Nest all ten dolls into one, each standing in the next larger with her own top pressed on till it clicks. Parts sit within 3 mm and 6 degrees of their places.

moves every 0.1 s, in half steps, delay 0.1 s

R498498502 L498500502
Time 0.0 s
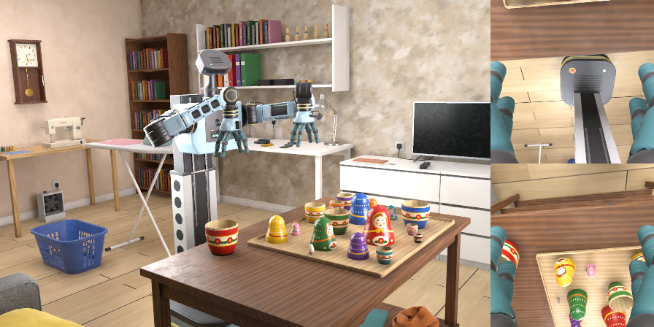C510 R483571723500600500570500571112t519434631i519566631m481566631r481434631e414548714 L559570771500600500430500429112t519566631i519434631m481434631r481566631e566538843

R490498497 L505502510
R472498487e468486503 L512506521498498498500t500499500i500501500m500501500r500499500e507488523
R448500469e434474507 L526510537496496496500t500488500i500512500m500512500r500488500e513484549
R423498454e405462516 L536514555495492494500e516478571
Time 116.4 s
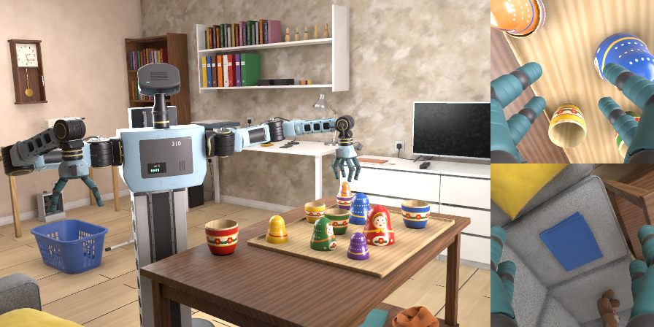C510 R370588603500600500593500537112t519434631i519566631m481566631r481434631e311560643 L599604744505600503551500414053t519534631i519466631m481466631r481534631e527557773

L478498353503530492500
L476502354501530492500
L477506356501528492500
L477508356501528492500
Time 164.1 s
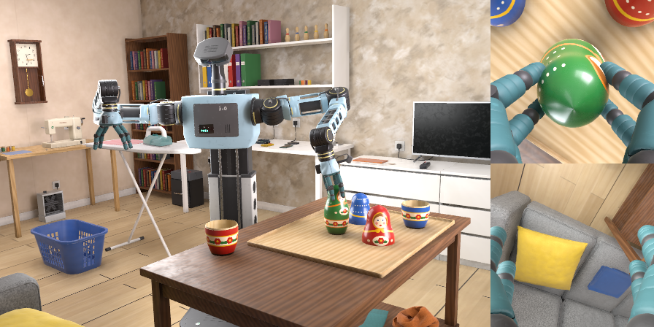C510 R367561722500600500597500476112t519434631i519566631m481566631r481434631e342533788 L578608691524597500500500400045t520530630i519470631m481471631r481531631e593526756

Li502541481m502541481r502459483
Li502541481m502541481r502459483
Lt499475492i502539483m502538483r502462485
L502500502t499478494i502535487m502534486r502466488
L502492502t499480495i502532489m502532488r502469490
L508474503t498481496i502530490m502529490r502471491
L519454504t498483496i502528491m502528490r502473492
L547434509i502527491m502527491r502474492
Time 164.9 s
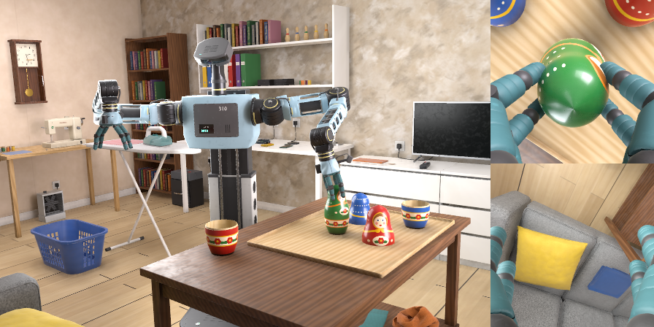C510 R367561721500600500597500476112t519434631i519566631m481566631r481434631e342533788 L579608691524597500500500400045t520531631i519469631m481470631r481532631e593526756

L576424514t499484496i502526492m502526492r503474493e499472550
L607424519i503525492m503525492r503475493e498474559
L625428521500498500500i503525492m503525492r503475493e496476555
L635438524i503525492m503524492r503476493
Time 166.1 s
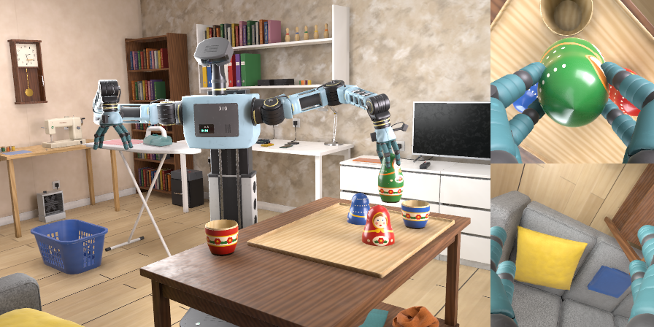C510 R367561721500600500597500476112t519434631i519566631m481566631r481434631e342533788 L633581699522597501502500400046t519531631i519469631m481470631r481532631e592519769

L578502514i503524493m503523493r503477494
L545508509i503523493m503523493r503477494
Li503523494m503523493r503477494
Li503523494m503523493r503477494
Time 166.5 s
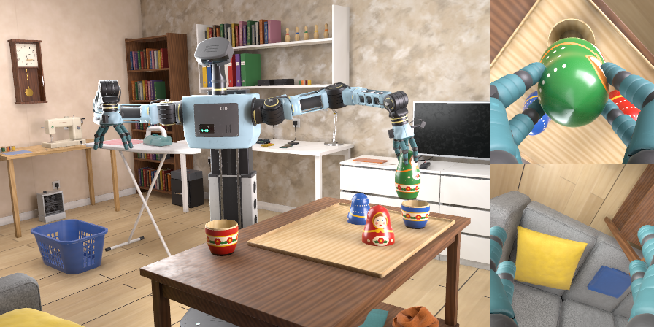C510 R367561721500600500597500476112t519434631i519566631m481566631r481434631e342533788 L648580701522598501503500400046t519531631i519469631m481470631r481532631e593522764

Li503523494m503523493r503477494
Li503523493m503523493r503477494
Li503523493m503523493r503477494
Li503523493m503523493r503477494
Li503523494m503523493r503477494
L494496503i503523494m503523493r503477494
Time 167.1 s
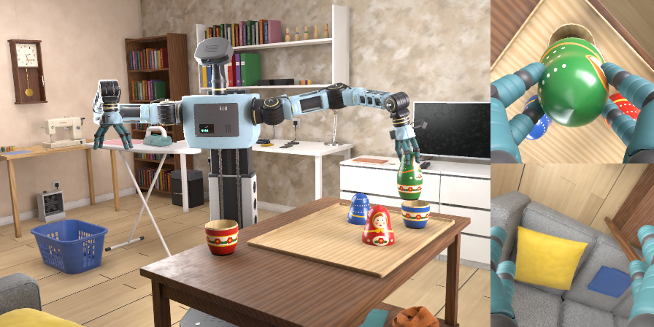C510 R367561721500600500597500476112t519434631i519566631m481566631r481434631e342533788 L649580701523597501503500400046t519531631i519469631m481470631r481532631e593522764

Li503523494m503523493r503477494
Li503523493m503523493r503477494
Li503523493m503523493r503477494
Li503523494m503523493r503477494
Li503523494m503523493r503477494
Li503523494m503523493r504477494
L506498503i503523493m503523492r504477493
L523504506498500502500i504523493m503524492r504477493
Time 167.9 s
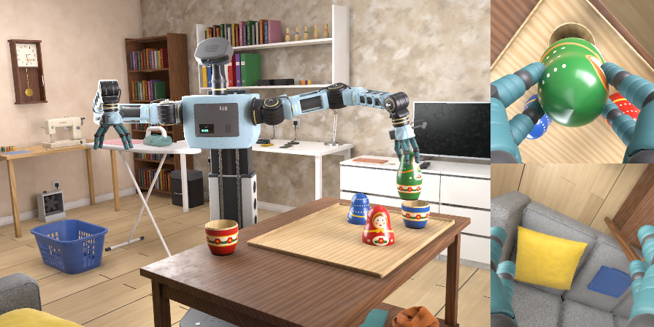C510 R367561721500600500597500476112t519434631i519566631m481566631r481434631e342533788 L649580701523597501503500400046t519531631i519469631m481470631r481532631e593522764

L535514506i504523494m503523493r504477494
L539530506496500504500i504524493m504524493r504477494
L533544505i504524493m504524493r504477494
L521556504i504523493m504524493r504477494
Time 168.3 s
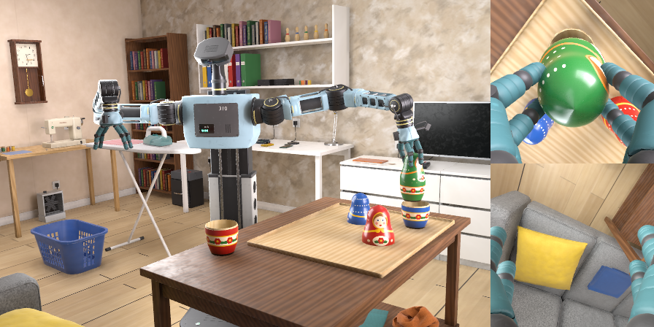C510 R367561721500600500597500476112t519434631i519566631m481566631r481434631e342533788 L653583702521598500503499400046t519531631i519469631m481470631r481532631e593524761

L508562503i504523493m504524493r504477494
L500566504i504523493m504524493r504477494
L498568502i504523493m504524493r504477494
L498568502i504523494m504524493r504477494
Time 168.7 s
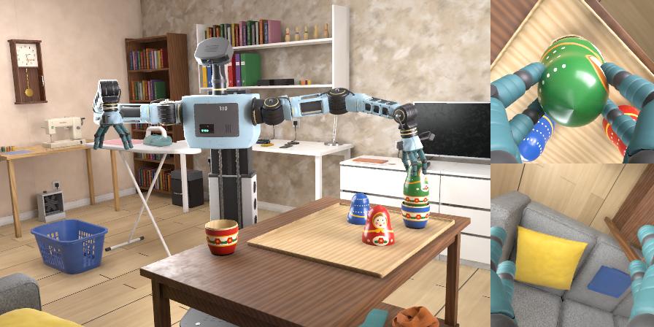C510 R367561721500600500597500476112t519434631i519566631m481566631r481434631e342533788 L656593702521598499503499400046t519531631i519469631m481470631r481532631e593527758

L498560502i504523494m504524493r504477494
L498550502i504523493m504524493r504477494
L496538504i504523493m504524493r504477494
L498524504i504523493m504524493r504477494
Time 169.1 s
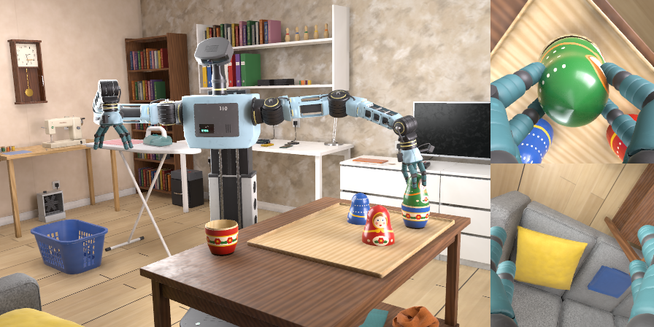C510 R367561721500600500597500476112t519434631i519566631m481566631r481434631e342533788 L656603701521598499503499400046t519531631i519469631m481470631r481532631e593529756

L496516502t499492499i502513497m502513497r502487498
Lt500499500i500501500m500501500r500499500
L498502502t500502500i500498500m500498500r500502500
Lt500504500i500496500m500496500r500504500
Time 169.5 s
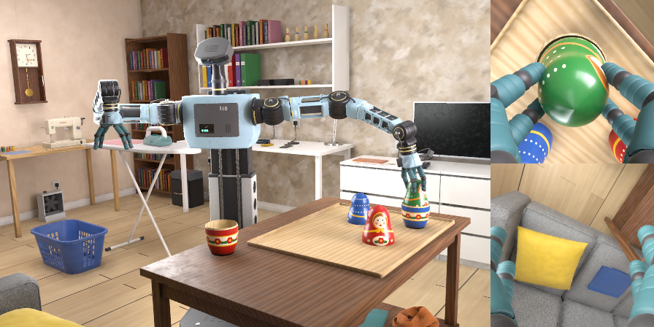C510 R367561721500600500597500476112t519434631i519566631m481566631r481434631e342533788 L656607702521598499503499400047t519532631i519469631m481470631r481533631e593530755

Lt500509500i500491500m500490500r500509500
Lt500512500i500488500m500486500r500512500
Lt500509500m500490500r500508500
Lt500504500i500495500m500495500r500504500
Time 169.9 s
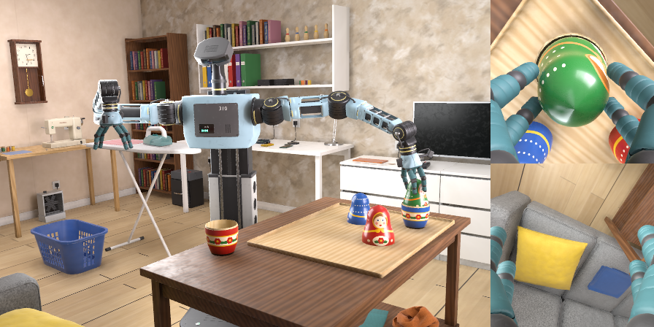C510 R367561721500600500597500476112t519434631i519566631m481566631r481434631e342533788 L656607702521598499503499400063t519540631i519461631m481462631r481540631e593530754

hold
Lt500499500
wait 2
L496482502
L492464505
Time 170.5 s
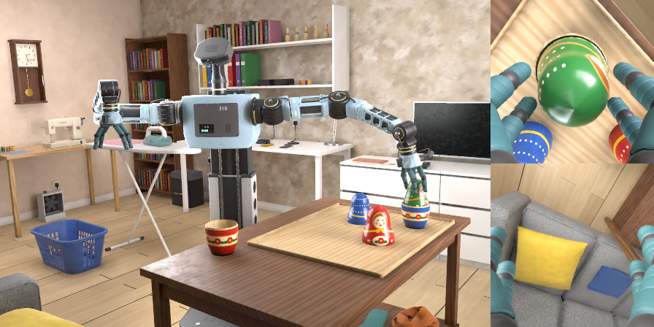C510 R367561721500600500597500476112t519434631i519566631m481566631r481434631e342533788 L656607702521598499503499400071t519544631i519456631m481457631r481544631e593530754

L481444512e502474538
L462434520t500504500i500496500m500496500r500504500e500464560
L433440533500498498500
L406454546502496496500
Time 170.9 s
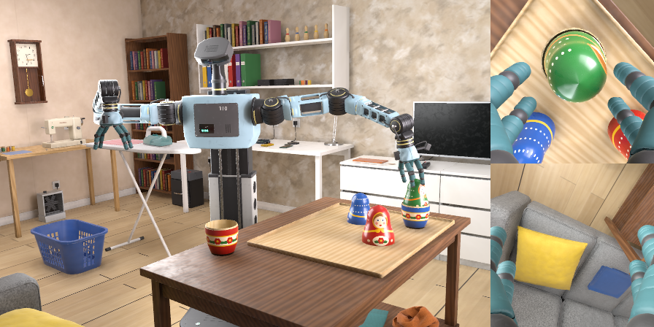C510 R367561721500600500597500476112t519434631i519566631m481566631r481434631e342533788 L652599703521598499503498400074t519545631i519455631m481455631r481545631e593527759

L383478557502496496500
L370498562502494496500
L364516565502494496500e472448579
L362528567502494496500
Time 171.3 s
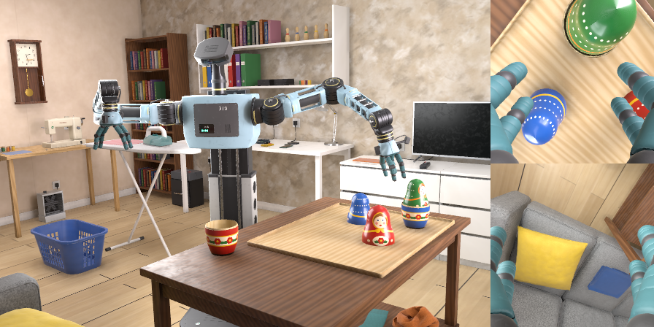C510 R367561722500600500597500476112t519434631i519566631m481566631r481434631e342533788 L635596711525597500505499400079t519547631i519453631m481453631r481547631e591517774

L366532564502496498500
L376534559502496498500
L398534547502496500500
L427532536
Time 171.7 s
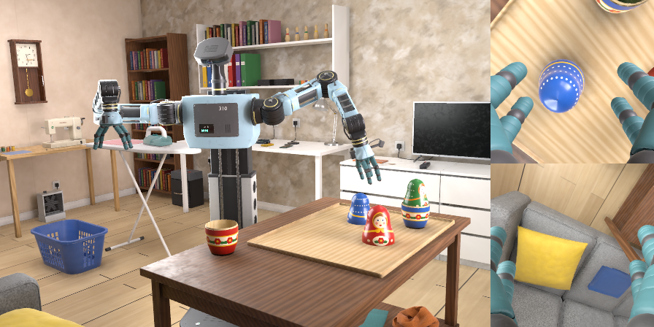C510 R367561722500600500597500476112t519434631i519566631m481566631r481434631e342533788 L615600721529596501507499400079t519547631i519453631m481453631r481547631e586509784

L458524521
L479514512
hold
hold
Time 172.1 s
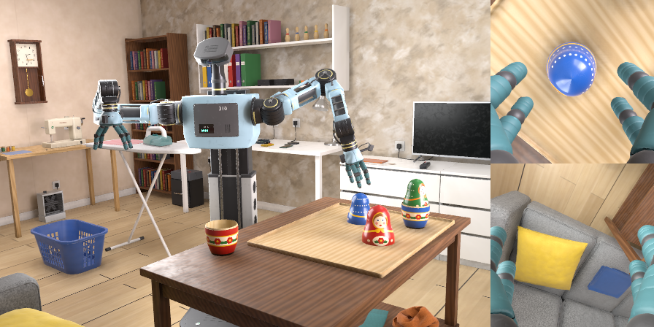C510 R367561721500600500597500476112t519434631i519566631m481566631r481434631e342533788 L608604724528596502509500400079t519547631i519453631m481453631r481547631e585507785

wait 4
L502500502
hold
hold
hold
L500518500e508512495
